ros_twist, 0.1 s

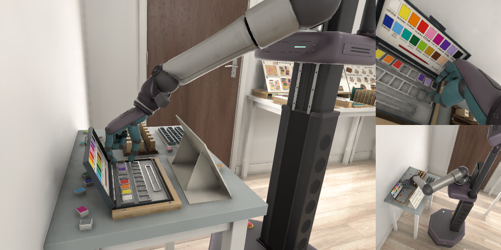R 605 -65 34, 0 0 -100, 97 -26 0, 14, tips 15 26 124, 15 68 125, 6 43 73, -9 40 64, -22 40 58. Base. Camera 774 505 300, -52 -81 -28, -85 53 5

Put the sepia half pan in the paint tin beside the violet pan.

twist: {linear: {x: -0.041, y: -0.126, z: 0.073}, angular: {x: -0.08, y: 0.01, z: 0.61}}
gripper: {position: 0.016}
thumb: {thumb_x: 0.000, thumb_y: 0.000, thumb_z: 0.000}
index: {index_x: 0.000, index_y: 0.000, index_z: 0.000}
middle: {middle_x: 0.000, middle_y: 0.000, middle_z: 0.000}
ring: {ring_x: 0.000, ring_y: 0.000, ring_z: 0.000}
little: {little_x: 0.000, little_y: 0.000, little_z: 0.000}
cmd_vel: {linear: {x: 0.000, y: 0.000}, angular: {z: 0.00}}
